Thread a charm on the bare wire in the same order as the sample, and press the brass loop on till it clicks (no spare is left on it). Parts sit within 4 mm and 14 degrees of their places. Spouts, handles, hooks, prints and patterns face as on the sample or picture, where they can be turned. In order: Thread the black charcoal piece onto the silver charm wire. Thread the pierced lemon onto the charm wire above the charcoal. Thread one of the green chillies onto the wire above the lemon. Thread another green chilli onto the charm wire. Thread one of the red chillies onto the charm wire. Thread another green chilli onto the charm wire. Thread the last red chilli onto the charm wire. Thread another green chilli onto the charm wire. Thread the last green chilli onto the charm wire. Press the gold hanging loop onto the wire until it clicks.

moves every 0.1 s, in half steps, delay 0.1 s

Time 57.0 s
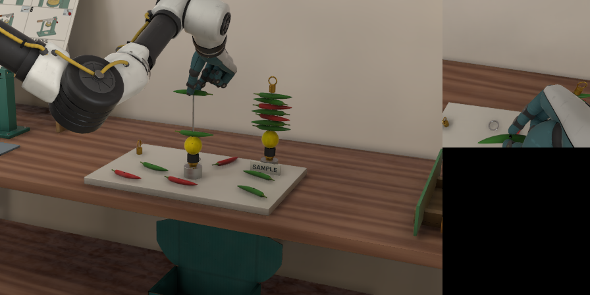C518 R489591625461588527558500581002t516533625i516555626m507544566r490542558l479541553e448571529

R498548500t500508498i501493498
R498558500500502498500t500509497i501492497m500500499r500500499l500500499
R498562500t500510497i502490497m500501498r500500498
R496554500i502489496r500501498l500501498
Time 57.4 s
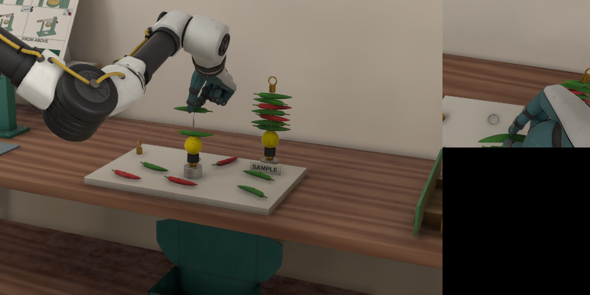C518 R489601625462588528559500581001t516534624i516555626m507544566r490542558l478541553e445574529

R496542500500500500500t500511496i502488496m500501498r500501498
R498528500
R498512500t500510497i502490497
Rt499508498i501492497m500500499
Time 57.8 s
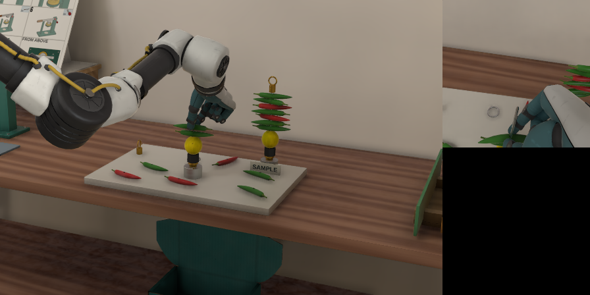C518 R489609625462588528559500581001t516534624i516555626m507545564r490543556l478542551e443578530

Rt500510497i501490496
Rt500511497i501489496
Rt500506498i501495498
Rt501500500i501500500
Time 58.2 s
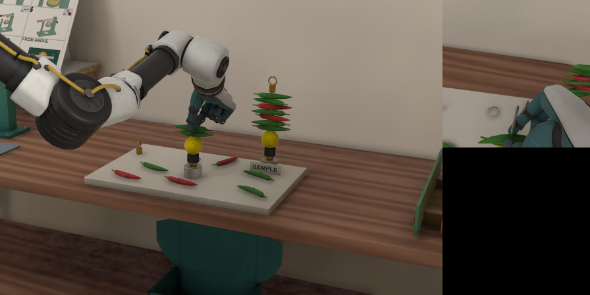C518 R489610625462588528559500581002t515534624i516555626m507545563r490543556l478542551e443578530

R498494500t500498500i500502500
Rt500496500i500504500
Rt499490500i499513500m500500502r500499502l500500501
Rt500489500i499513500m500497504r500498504l501498505
